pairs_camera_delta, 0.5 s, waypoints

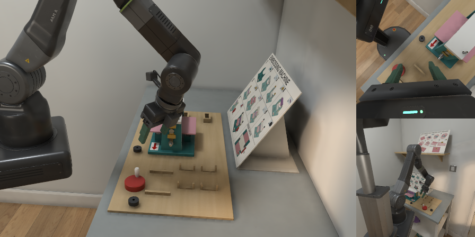R -69 44 966, -32 67 67, 71 -29 64, 69. Base. Camera 600, 3 -90 -44

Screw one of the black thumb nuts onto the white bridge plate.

position x=-27 y=+76 z=-59 rotation rx=-6.4 ry=-21.4 rz=-24.1 | base forward=+0 left=+0 turn_left=+0.0
